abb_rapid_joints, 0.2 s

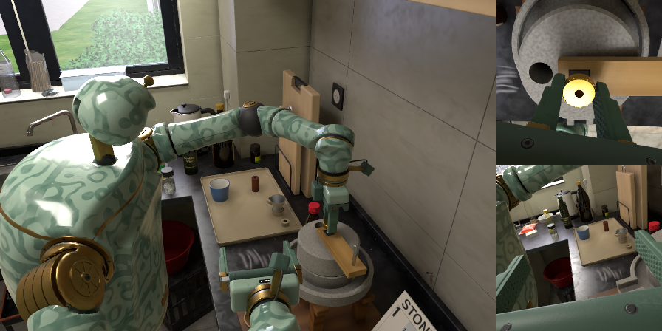R joints 40 48 -16 121 -69 78 -71, 387 -122 363, -15 99 -7, 99 15 -1, 110. L joints 111 15 -90 73 -121 117 23, 564 65 283, 2 1 -100, 7 -100 -1, 30. Torso joints 280. Base. Camera 400 -670 863, -3 87 -49, 100 2 -3
T_ROB_R: MoveAbsJ [40.5,47.8,-16.4,120.9,-69.4,78.3,-71.0], vmax, fine, tool0;
T_ROB_R: g_MoveTo 110.0;
T_ROB_L: MoveAbsJ [111.2,14.7,-90.4,72.8,-120.9,117.0,23.4], vmax, fine, tool0;
T_ROB_L: g_MoveTo 30.2;
Set_torso [279.5];
Set_base [0.0,0.0,0.0];

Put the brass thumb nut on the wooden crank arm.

T_ROB_R: MoveAbsJ [40.5,47.8,-16.3,121.0,-69.4,78.2,-71.0], vmax, fine, tool0;
T_ROB_L: MoveAbsJ [110.9,14.9,-90.5,73.1,-120.9,116.8,23.7], vmax, fine, tool0;
T_ROB_L: g_MoveTo 0.0;
Set_base [0.0,0.1,0.0];
